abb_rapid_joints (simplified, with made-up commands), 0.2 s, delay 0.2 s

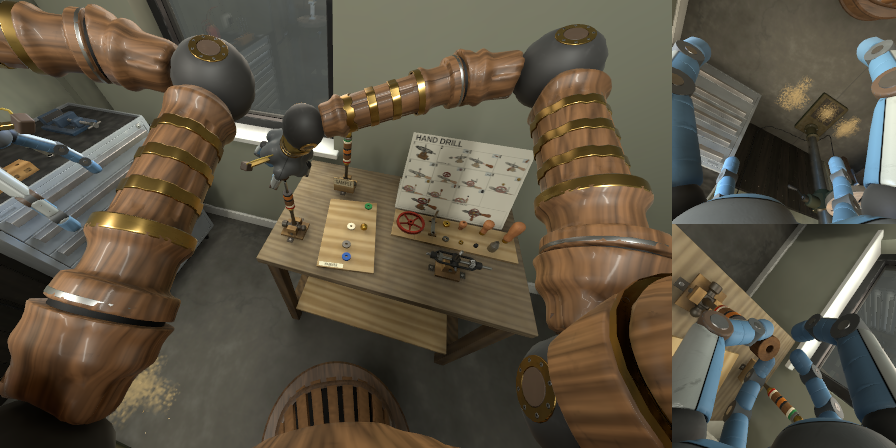R joints 26 106 -99 117 59 -59 123, 704 99 303, 57 32 -76, 81 -38 45, 34, tips 0 -30 178, 25 0 176, 0 24 175, -33 3 178. L joints -20 103 70 116 -107 -101 -44, 490 532 427, 5 1 -100, -56 -83 -4, 195, tips 0 110 179, 110 0 179, 0 -110 179, -110 0 179. Torso joints 303. Camera 113 -8 761, 61 -7 -79, -10 -99 0
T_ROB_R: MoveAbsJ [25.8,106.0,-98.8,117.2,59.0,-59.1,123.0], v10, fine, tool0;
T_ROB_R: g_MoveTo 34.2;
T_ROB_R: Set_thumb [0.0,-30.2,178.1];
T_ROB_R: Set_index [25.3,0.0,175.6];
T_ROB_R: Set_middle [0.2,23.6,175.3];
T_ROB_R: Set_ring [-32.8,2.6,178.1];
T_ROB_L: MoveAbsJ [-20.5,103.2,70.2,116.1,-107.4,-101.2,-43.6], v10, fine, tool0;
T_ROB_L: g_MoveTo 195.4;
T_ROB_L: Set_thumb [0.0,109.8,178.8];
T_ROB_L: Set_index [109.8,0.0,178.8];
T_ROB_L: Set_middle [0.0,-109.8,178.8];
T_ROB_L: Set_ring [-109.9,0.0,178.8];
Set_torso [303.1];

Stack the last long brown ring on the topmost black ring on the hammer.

T_ROB_R: MoveAbsJ [25.3,103.7,-100.5,117.2,55.8,-59.2,124.1], v100, fine, tool0;
T_ROB_R: g_MoveTo 18.9;
T_ROB_R: Set_thumb [0.0,-25.4,176.0];
T_ROB_R: Set_index [25.2,0.0,175.6];
T_ROB_R: Set_middle [0.2,23.3,174.7];
T_ROB_R: Set_ring [-25.8,-3.8,175.1];
T_ROB_L: MoveAbsJ [-20.5,103.2,70.3,116.1,-107.3,-101.2,-43.6], v10, fine, tool0;
